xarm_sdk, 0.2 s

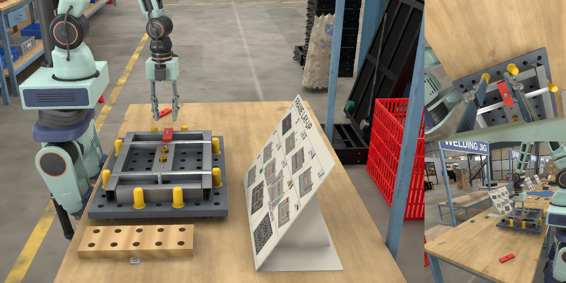R 315 -34 953, 1 0 -100, 99 -10 1, 48. Base. Camera 465 -1492 1523, 0 91 -42, 100 -1 -2
arm.set_servo_cartesian([315.0, -34.5, 952.5, 179.7, 0.1, 84.2])
arm.set_gripper_position(294)
base.move(0.0, 0.0, 0.0)

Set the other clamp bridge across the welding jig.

arm.set_servo_cartesian([307.1, 27.6, 954.9, 179.9, -0.2, 79.2])
base.move(-0.1, -0.2, 0.0)
